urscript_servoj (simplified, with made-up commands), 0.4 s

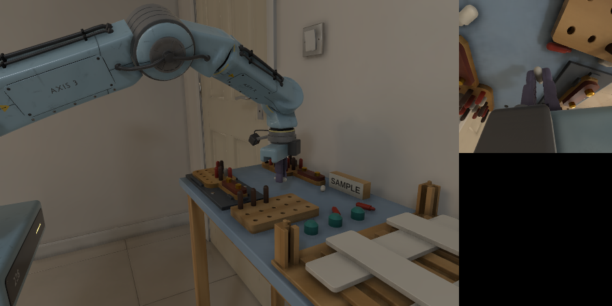R joints 9 66 32 57 -54 76 57, 737 43 47, 0 0 -100, -85 -53 0, 10. Torso joints 499. Base. Camera 341 -554 278, 38 90 -23, 92 -40 -4
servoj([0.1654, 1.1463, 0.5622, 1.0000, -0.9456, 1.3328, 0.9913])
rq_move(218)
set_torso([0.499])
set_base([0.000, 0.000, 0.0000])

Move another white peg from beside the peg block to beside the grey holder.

servoj([0.1092, 1.1191, 0.5218, 1.1130, -0.8898, 1.2213, 1.3585])
rq_move(254)
